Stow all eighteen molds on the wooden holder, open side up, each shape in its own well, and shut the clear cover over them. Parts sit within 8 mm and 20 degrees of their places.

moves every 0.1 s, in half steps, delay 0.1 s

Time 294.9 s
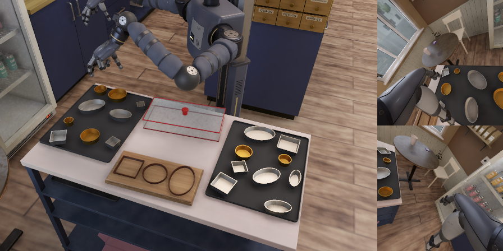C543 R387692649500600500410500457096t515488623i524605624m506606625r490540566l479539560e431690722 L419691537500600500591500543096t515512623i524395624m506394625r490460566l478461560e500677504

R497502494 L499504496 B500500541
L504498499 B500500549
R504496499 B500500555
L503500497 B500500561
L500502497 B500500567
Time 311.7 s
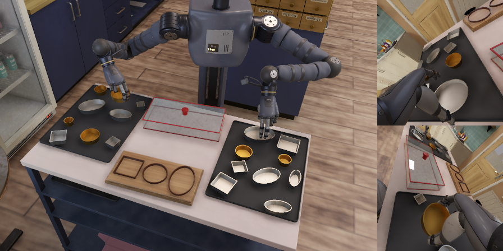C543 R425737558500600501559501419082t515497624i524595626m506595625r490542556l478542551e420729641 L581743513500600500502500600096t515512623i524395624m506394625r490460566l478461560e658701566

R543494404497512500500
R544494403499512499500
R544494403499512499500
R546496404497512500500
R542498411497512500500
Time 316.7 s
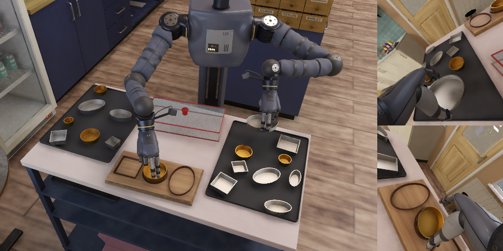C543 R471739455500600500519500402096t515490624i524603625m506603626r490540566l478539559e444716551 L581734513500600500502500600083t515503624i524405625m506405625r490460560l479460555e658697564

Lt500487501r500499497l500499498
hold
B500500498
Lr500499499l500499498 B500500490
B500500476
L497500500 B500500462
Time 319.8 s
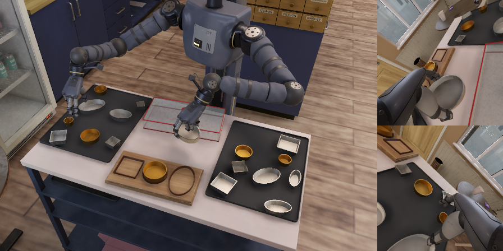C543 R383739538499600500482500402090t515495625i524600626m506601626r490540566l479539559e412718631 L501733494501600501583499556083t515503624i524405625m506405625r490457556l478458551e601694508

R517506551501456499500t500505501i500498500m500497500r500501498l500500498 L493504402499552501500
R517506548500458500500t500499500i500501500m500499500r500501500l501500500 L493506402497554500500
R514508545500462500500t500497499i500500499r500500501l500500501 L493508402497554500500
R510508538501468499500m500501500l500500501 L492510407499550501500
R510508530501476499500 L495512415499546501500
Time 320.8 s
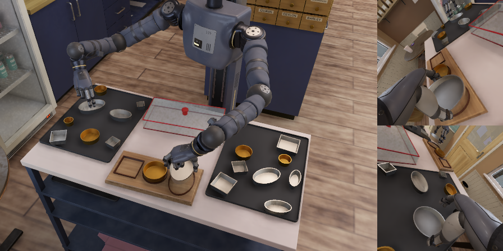C543 R389742556499600500536500407089t515494624i523599625m506599626r490541566l479539559e410720644 L497737450500600501597500476083t515503624i524405625m506405625r490457556l478458551e567694503

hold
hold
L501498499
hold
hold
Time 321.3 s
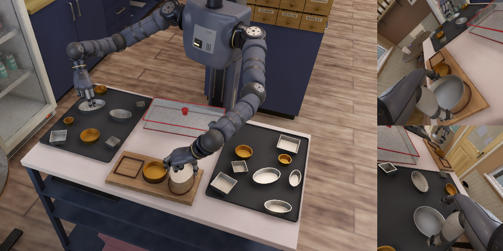C543 R389742556500600500536500407090t515494624i523599625m506599626r490541566l479539559e410720644 L497738448500600500596500473083t515503624i524405625m506405625r490457556l478458551e563692503

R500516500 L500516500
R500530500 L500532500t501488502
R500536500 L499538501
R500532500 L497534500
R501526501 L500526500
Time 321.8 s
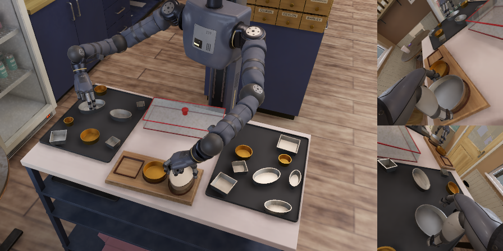C543 R389747556500600500536500407090t515494624i523599625m506599626r490541566l479539559e411721645 L497743448500600500596500474083t515503624i524405625m506405625r490457556l478458551e562695503

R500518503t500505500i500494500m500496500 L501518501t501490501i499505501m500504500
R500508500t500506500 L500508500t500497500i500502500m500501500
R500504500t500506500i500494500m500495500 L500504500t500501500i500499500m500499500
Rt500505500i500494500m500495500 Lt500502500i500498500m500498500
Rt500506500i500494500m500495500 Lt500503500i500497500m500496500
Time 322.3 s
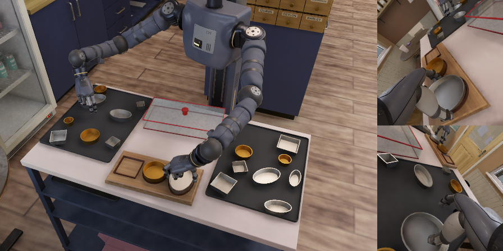C543 R389752556500600500536500407079t515500624i523593625m506595625r490541566l479539559e412723645 L497748448500600500596500474085t516505624i524404625m506404625r490457556l478458551e561697504

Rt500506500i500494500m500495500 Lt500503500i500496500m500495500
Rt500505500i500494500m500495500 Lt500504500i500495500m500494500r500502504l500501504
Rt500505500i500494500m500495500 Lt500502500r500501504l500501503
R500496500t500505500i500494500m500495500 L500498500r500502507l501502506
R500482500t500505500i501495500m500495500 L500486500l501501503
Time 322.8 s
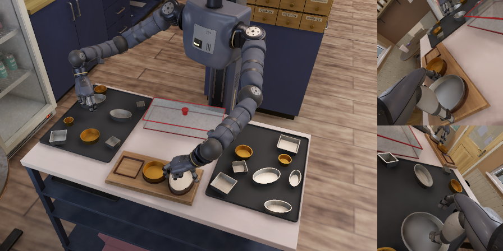C543 R389752556500600500536500407063t515507624i523584625m506587625r490541566l479539559e412723645 L497748448500600500596500474096t516510624i524397625m506398625r490459559l478459553e561697504

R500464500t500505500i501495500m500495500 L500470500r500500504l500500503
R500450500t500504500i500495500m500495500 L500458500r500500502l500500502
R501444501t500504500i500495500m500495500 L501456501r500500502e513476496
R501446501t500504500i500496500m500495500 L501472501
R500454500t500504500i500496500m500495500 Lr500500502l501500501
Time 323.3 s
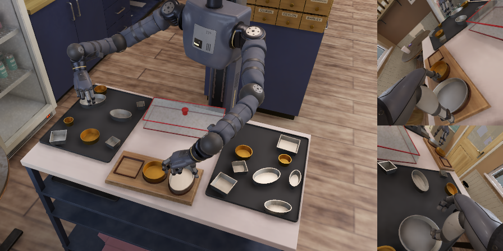C543 R389742556500600500536500407048t515514624i524576625m506580626r490541566l479539559e410720644 L497740448500600500596500474096t516509624i524397625m506397625r490459564l478460558e563693503

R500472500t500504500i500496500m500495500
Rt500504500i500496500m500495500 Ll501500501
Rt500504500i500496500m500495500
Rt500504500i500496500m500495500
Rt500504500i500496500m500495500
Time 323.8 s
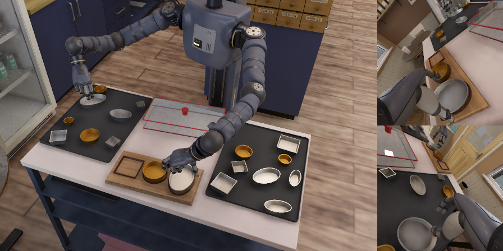C543 R389736556500600500536500407036t515520624i524570625m506572626r490541566l479539559e409717643 L497739448501600500596500474096t516509624i524397625m506397625r490459566l479461559e563692503

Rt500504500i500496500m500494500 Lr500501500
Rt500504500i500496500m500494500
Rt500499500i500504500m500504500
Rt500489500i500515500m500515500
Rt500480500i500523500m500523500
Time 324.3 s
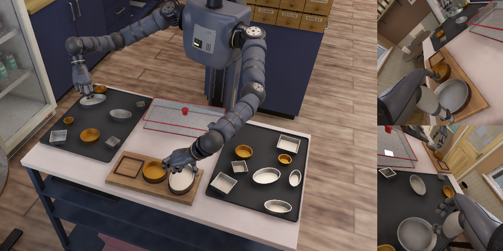C543 R389736556500600500536500407025t515525624i524565625m506565626r490541566l479539559e409717643 L497739448501600500596500474096t516509624i524397625m506397625r490460566l479461559e563692503

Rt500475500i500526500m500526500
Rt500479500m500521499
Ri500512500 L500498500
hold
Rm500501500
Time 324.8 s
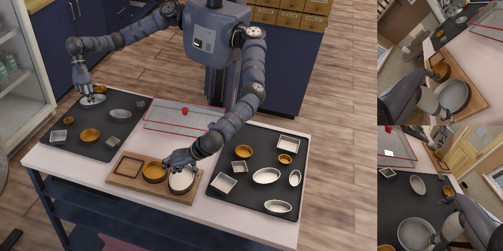C543 R389736556500600500536500407086t515496625i524596625m506598625r490541566l479539559e409717643 L497739448501600500596500474096t516509624i524397625m506397625r490460566l479461559e563692503

hold
hold
R497514525500498500500 L513494513499496501500
R494528551 L525490526499492501500
R494530554500498500500 L544484541500488500500
R497522540 L552476553501486501500
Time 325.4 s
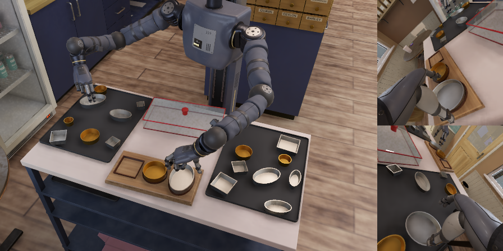C543 R388740563500600500537500407089t515494625i524599626m506599625r490541566l479539559e409719649 L501738451500600499597500477096t516509624i524397625m506397625r490460566l479461559e571694502

R498514518 L560476561501484501500
R501506504 L562476565501482501500
L563474567501482499500
L565474568501482499500e600474536
L565474568501484501500
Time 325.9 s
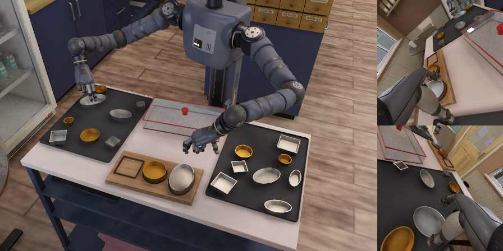C543 R388742567500600500538500407089t515494625i524599626m506599625r490541566l479539559e410720654 L517731468500600499600500494096t516509624i524397625m506397625r490460566l479461559e602694508

L563474567501484501500
L560476561503484500500
L555478555501484499500
L545480548500488500500
L537484540501490501500
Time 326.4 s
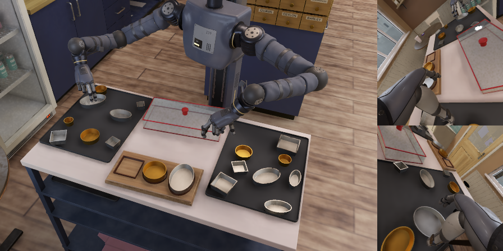C543 R388742567500600500538500407089t515494625i524599626m506599625r490541566l479539559e410720654 L533724484500600499600500509096t516509624i524397625m506397625r490460566l479461559e625686521

L527490527503492500500
L518492518
L508496509500498500500
hold
hold
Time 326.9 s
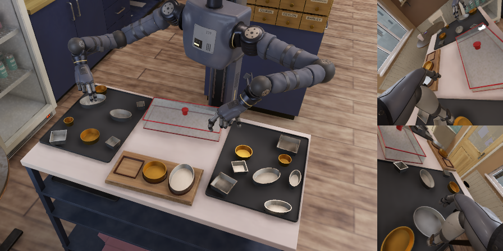C543 R388742567500600500538500407089t515494625i524599626m506599625r490541566l479539559e410720654 L539722490499600500599501514096t516509624i524397625m506397625r490460566l479461559e633681528

R499514501
R499530501
R500536503
R500534500
R500526500
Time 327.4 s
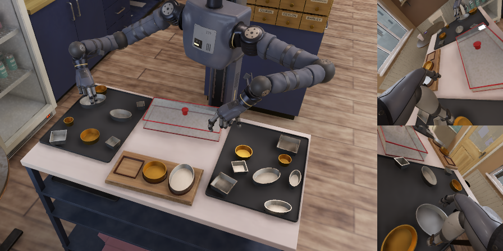C543 R388748567500600500538500407089t515494625i524599626m506599625r490541566l479539559e411721655 L539722490500600500599500514096t516509624i524397625m506397625r490460566l479461559e633681528

R500518500t500504500i500496500m500496500
R500510500m500495500
Rt500504500i500496500m500495500
Rt500504500i500496500m500495500
Rt500504500i500496500m500495500
Rt500504500i500496500m500495500
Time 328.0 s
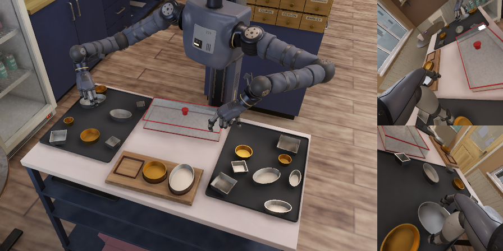C543 R388752567500600500538500407078t515500625i524593626m506592625r490541566l479539559e412723655 L539722490500600500599500514096t516509624i524397625m506397625r490460566l479461559e633681528

Rt500499500i500496500m501500500
Rt500507501i500498500m500497500r500500499 L501500501
R500496500t500515501i499495501m500493500r500500497l500500497
R500482500t501523500i499492500m500490499l501500497
R500464500i499491500m500490499r500500497
R499450501i499490500m500489499r500500497l501501497
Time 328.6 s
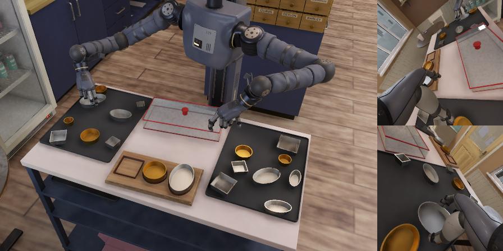C543 R388750567500600500538500407073t515502625i524591626m506591625r490541564l479539557e411723655 L539722490500600500599500514096t516509624i524397625m506397625r490460566l479461559e633681528

R500444500
R501446501t500519500r500500497
R501452501r500500497l500500498
R500470500
Rr500501497l500500498
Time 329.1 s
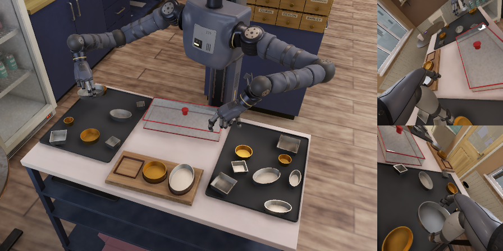C543 R388737567500600500538500407073t516503625i524591625m506591625r490540560l479540554e409718653 L539722490500600500599500514096t516509624i524397625m506397625r490460566l479461559e633681528

hold
hold
Rr499501498l500501499 B500500502
B500500510
B500500522
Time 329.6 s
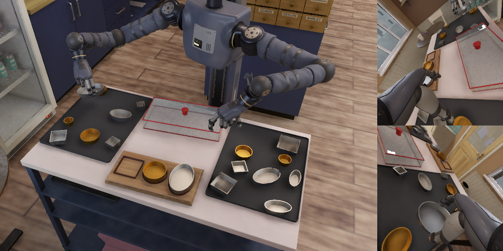C543 R388736566500600500538500408073t516503625i524591625m506591625r490542557l479541552e408717653 L539722490500600500599500514096t516509624i524397625m506397625r490460566l479461559e633681528

R501498499 B500500535
R503498497500498500500 L504500499 B500500545
R503498497 B500500554
L503500500 B500500561
B500500568
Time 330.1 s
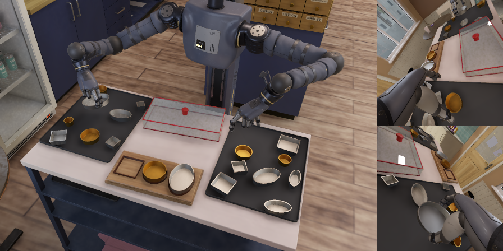C543 R400736543500600500553500415073t516503625i524591625m506591625r490542556l478541551e407717634 L562722492500600500595500530096t516509624i524397625m506397625r490460566l479461559e646681542

B500500573
R501498499 L501500501 B500500577
Rt499519499r500501500l500501500 B500500579
L501500501 B500500579
R501500501 B500500577
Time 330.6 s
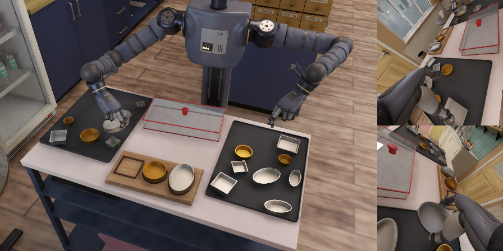C543 R431736508500600500575500433073t515503625i524591625m506591625r490542556l478542551e411717598 L600722504500600500583500555096t516509624i524397625m506397625r490460566l479461559e667681575

B500500573
B500500568
R499498501 B500500562
B500500554
L499498499 B500500544
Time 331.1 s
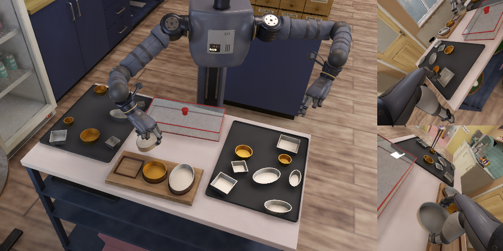C543 R466736485500600500589500455073t514503624i524591625m506591625r490543556l478542551e425717566 L631722525500600500566501575096t516509624i524397625m506397625r490460566l479461559e677681612

B500500533
R496500501 B500500522
Rt501519500 L497500500 B500500510
R496500501 L496500499
hold
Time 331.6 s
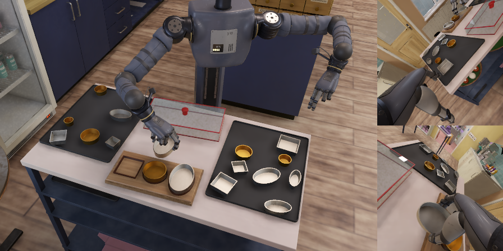C543 R480736479500600500593500463073t514503624i524591625m506591625r490543556l478542551e433717554 L640722533500600499559501581096t516509624i524397625m506397625r490460566l479461559e678681627

hold
hold
R500498500500502500500
hold
Rt502520500
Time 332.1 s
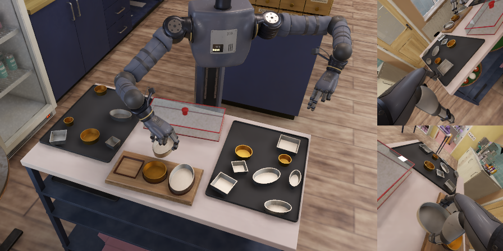C543 R479736479500600500593500462073t514503624i524591625m506591625r490543556l478542551e432717554 L639722533500600500559500580096t516509624i524397625m506397625r490460566l479461559e678681627

hold
hold
R507496490 L489506489500498500500t499498501
R514496477500498500500 L478516474500496500500t499493501i499502500m500503500r500500499l500500499
R523498461500496500500 L465526459500492500500t500498500m500502500r500499500l500501500
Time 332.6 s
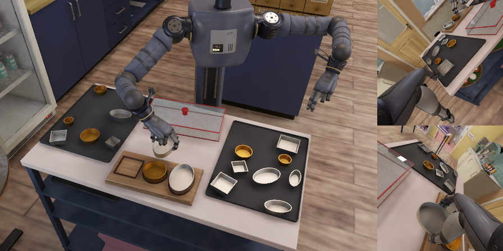C543 R480735478500600500593500462073t515503625i524591625m506591625r490543556l478542551e433717553 L638723532500600499559501581096t515509624i524397625m506397625r490460566l479461559e679682626

R529498452500494500500 L458532446500490500500t500496501i500501500
R533498445500494500500 L451534439500490500500t500502500l500500501
R534500444500494500500 L445536436500488500500t500503500
R536502442499494501500 L442538436500488500500t500502499
R534504441499494501500 L445538436500488500500r500501500
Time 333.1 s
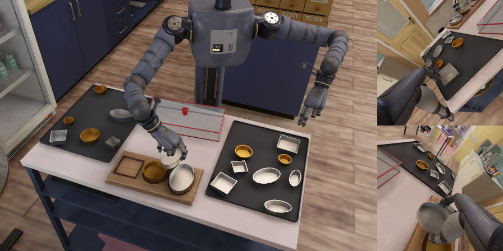C543 R488735464500600501594500467073t515503625i524591625m506591625r490543556l478542551e445713542 L625732516500600500550500586093t515507625i524399625m506399625r490459566l478461560e677690608

R531504444499494499500 L448536439499488499500
R530504451499494499500 L452532443499488499500
R524506459 L459526453500490500500t500501500
R520506466499498501500 L468520464499494501500
R514504475499498501500 L478514474497496500500
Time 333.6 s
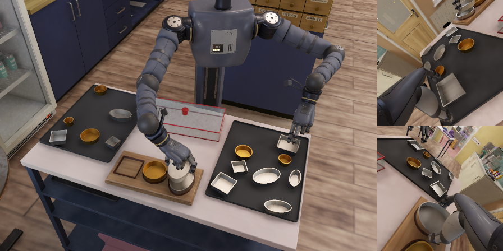C543 R496737451500600501596500472073t515503625i524591625m506591625r490543556l478542551e460704531 L612741501500600501541499591093t515507624i524399625m506399625r490460566l478461560e669699589

R510502484 L483510483499496499500e489504480
R504502493 L492506491e494498489
hold
hold
hold
R499508501 L499514501
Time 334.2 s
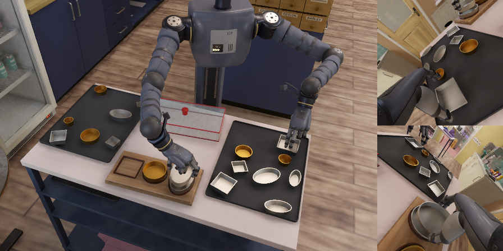C543 R497738447500600500596500472073t515503625i524591625m506591625r490543556l478542551e466700528 L609743498500600500540500592094t515508624i524399625m506399625r490460566l478461560e666701585

R499520501500502500500 L497530500
R499524501 L499536499
R499520501 L500532500
R499516501 L501524501
R501512501t500515500i500493500m500492499 L501516501t500495500i500504500m500504500
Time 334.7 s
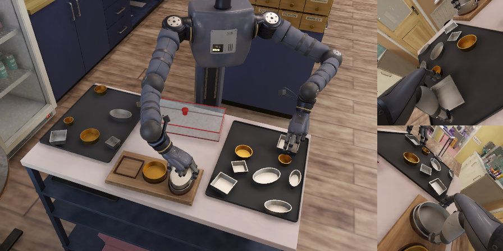C543 R497743448500600500596500471073t515503625i524591625m506591625r490543556l478542551e466702529 L609750498500600500540500592094t515508624i524399625m506399625r490460566l478461560e666703585

R501506501t500505500i500498500m500497500 L500510500t500494500i500505500m500505500
Rt500499500i500501500m500501500 Lm500505500
Rt500498500i500502500m500502500 Lt500495500i500504500m500505500
Rt500497500i500504500m500504500 L499500501t500494500i500504500m500505500
Rt500496500i500504500m500504500 Lt500497500i500504500m500505500
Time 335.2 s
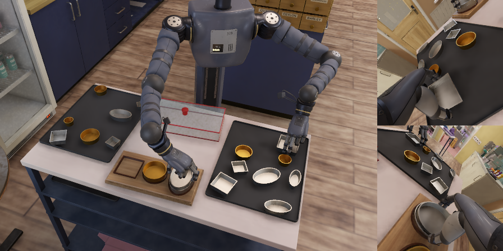C543 R497744448500600500596500472077t515500624i524592625m506592625r490543556l478542551e466703529 L609752498500600500540500592082t515502624i524404626m506404625r490460566l478461560e665704585

R500496500t500495500i500505500m500505500r500499502l501498503 Lt500494501i500501500m500502500
R500486500t500497500m500504500r500498506l500499503 Lt500486501i500504501m500505500r500500498l501500498
R500472500r500499504l501498505 L500496500t501477501i499508501m500508500r500500497
R500460500l500499502 L500480500t501477500i499510501m500510499l501500497
R500458500r500500502l500500502 L500460500i499511501m500511499r500500497l501500497
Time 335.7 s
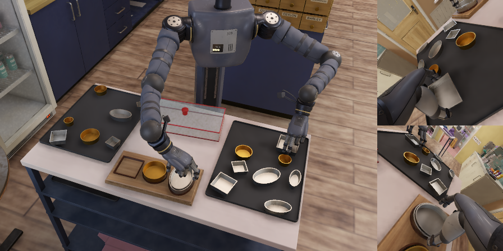C543 R497741448500600500596500472088t515495624i524598625m506598625r490541561l478540554e466702529 L609752498500600500540500592078t515499625i524405626m506406625r490460565l479461558e665704585

R499470501l500500502 L501444501m500512499r500500497
Rr500500502 L501440501500502500500r500500497l500500498
Rr500500502 L500458500r500500497l500500498
Rr500500502l501500502
Rr500500502 Lt500479500r500499497l500499498
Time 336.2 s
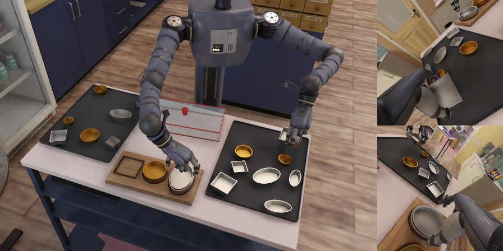C543 R497735448500600500596500472088t515495624i524598625m506598625r490541563l478540557e465700528 L609740498500600500540500591077t515498625i524406626m506406625r490460561l479461555e666700584

hold
Rr500499501l500499501
Rr500499501 Lr500499498l500499498 B500500494
B500500484
B500500472
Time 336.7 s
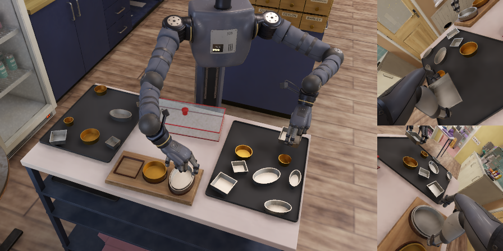C543 R495735448500600500596500471088t515495624i524598625m506598625r490540566l478539560e465700528 L608740497500600500541500591077t515498625i524406626m506406625r490459557l478459552e666700584

L496498499r499498499l500499499 B500500461
R496500501 L494498500 B500500451
R496500501500502500500 B500500443
B500500436
B500500430
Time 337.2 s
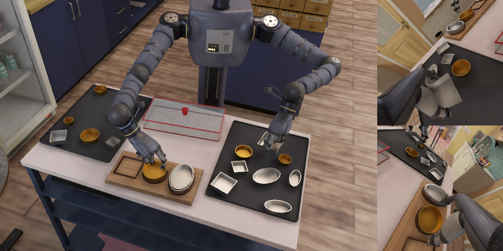C543 R464735458499600500589501454088t515495624i524598625m506598625r490540566l478539560e450700541 L583740487500600500556500583077t515498625i524406626m506406625r490457556l478458551e657700564

R497500503 L497498500 B500500425
B500500422
B500500421
R500498500 B500500422
B500500424
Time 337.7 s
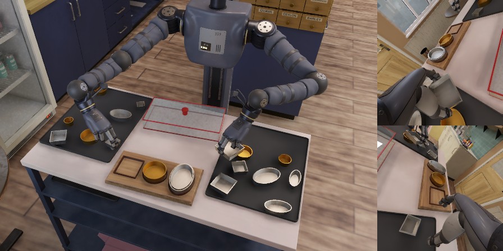C543 R417736487500600500572500430088t515495624i524598625m506598625r490540566l478539560e427700570 L540740480500600500578500563077t515498625i524406626m506406625r490457556l478458551e633700533

B500500428
B500500434
B500500441
L503500500 B500500449
R501498499 B500500459
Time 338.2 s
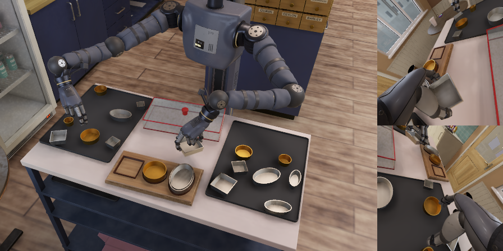C543 R385735521500600500552500415088t515495624i524598625m506598625r490540566l478539560e415700600 L502740484500600500591500542077t515498625i524406626m506406625r490457556l478458551e604700512

R503498497 B500500470
L504500499 B500500481
B500500491
R503500497 L504498499
hold
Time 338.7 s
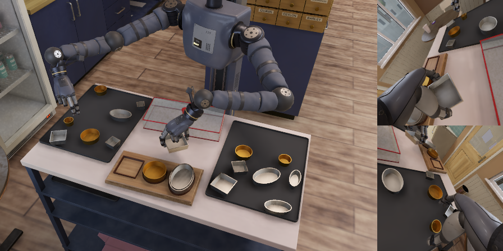C543 R377735534500600500545500411088t515495624i524598625m506598625r490540566l478539560e413700613 L490740488500600500594500534077t515498625i524406626m506406625r490457556l478458551e592700506

hold
hold
R507500490500506500500 L484494493500490500500
R516500479500512500500 L466490483500480500500
R526502469500516500500 L448488473500470500500
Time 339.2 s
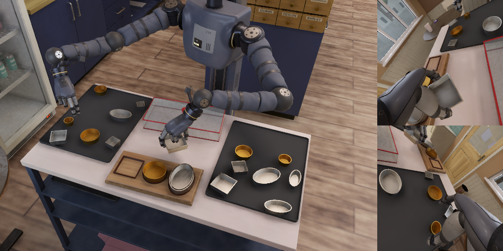C543 R378735532500600500542500409088t515495624i524598625m506598625r490540566l478539560e413700612 L489739486500600500592500539077t515498625i524406626m506406625r490457556l478458551e591700506

R531506461500522500500 L432488466500462500500
R536510454500526500500 L422488461500454500500
R538510451500528500500 L417490459499450501500
R540512449500528500500 L415494457497450500500
R538512451497528500500 L414496456499450499500
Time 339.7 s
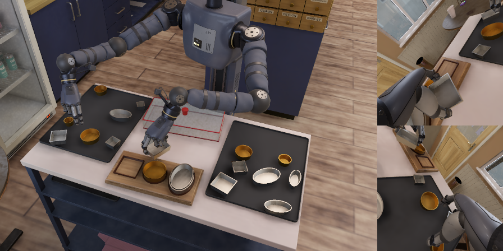C543 R387737520500600501521501402088t515495624i524598625m506598625r490540566l478539560e416706610 L469737476500600501570500571077t515498625i524406626m506406625r490457556l478458551e569701504

R536512454497526500500 L418498457500452500500e384482519
R533514459500524500500 L425500461497458500500e392476525
R528512463500522500500 L438502469497464500500
R523510472500518500500 L452504474497470500500
R517508480500512500500 L465504481499478501500
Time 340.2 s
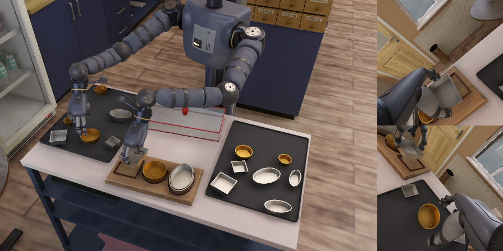C543 R396741509500600500498500400088t515495624i524598625m506598625r490540566l478539560e421710605 L450737466500600501538499593077t515498625i524406626m506406625r490457556l478458551e539697509

R510506487500508500500 L476504487499484501500
R506504494 L489502494
hold
hold
hold
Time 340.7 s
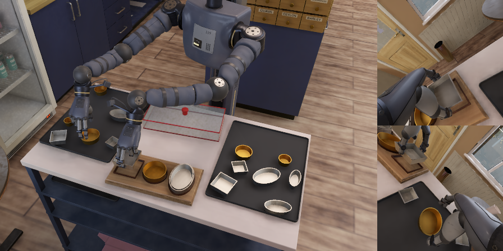C543 R398742506500600500493500400088t515495624i524598625m506598625r490540566l478539560e423710603 L445738464500600500529500596077t515498625i524406626m506406625r490457556l478458551e529695514

L500500500
hold
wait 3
L501516501t500482500i500510501m500510500
L503532500500498500500t500484500i500509501m500509500
L504538499t500485500i500508501m500508500
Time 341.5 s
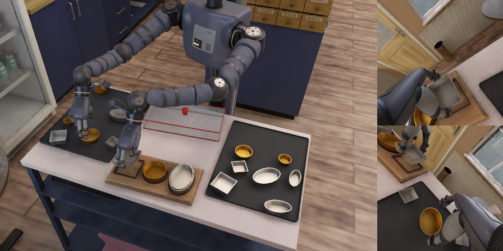C543 R398742506500600500494500400088t515495624i524598625m506598625r490540566l478539560e423710603 L445739464500600500529500596077t515498625i524406626m506406625r490457556l478458551e529696514

L501532499t500486500i500507501
L500524500t500487500
L499518501t500490500i500505500m500506500
L499510501t500497500i500502500m500502500
L500504500t500501500i500499500m500499500
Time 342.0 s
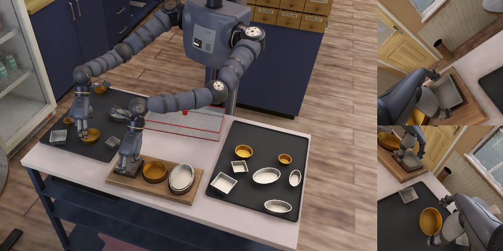C543 R398742506500600500494500400088t515495624i524598625m506598625r490540566l478539560e423710603 L446747464500600500528500596078t515499624i524406626m506406625r490457556l478458551e529699515

Lt500502500i500497500m500497500
Lt500503500i500496500m500496500
Lt500503500i500496500m500496500
Lt500505500m500496500r500500503l501502504
Lr500501504l500501503
